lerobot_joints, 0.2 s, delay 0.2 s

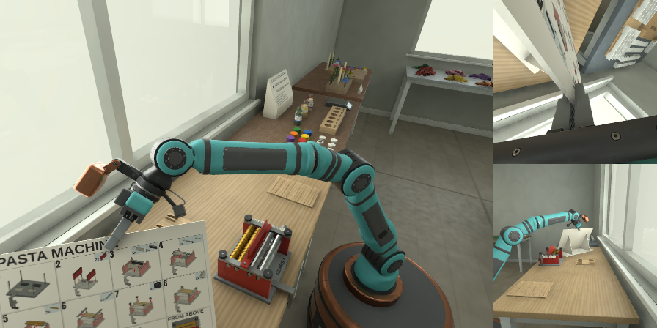R joints -46 29 50 24 57 9, 718 780 262, 22 71 -67, -58 64 49, 3. Base. Camera 302 1057 740, 33 -78 -53, -91 -42 6
{"j1.pos": -45.6, "j2.pos": 29.5, "j3.pos": 50.3, "j4.pos": 23.8, "j5.pos": 57.4, "j6.pos": 9.4, "grip.pos": 2, "forward.pos": 0.0, "left.pos": 0.0, "turn_left.pos": 0.0}

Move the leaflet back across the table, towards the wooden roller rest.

{"j1.pos": -46.7, "j2.pos": 30.1, "j3.pos": 42.9, "j4.pos": 15.9, "j5.pos": 60.3, "j6.pos": 21.2, "grip.pos": 0, "forward.pos": 0.0, "left.pos": 0.0, "turn_left.pos": 0.0}
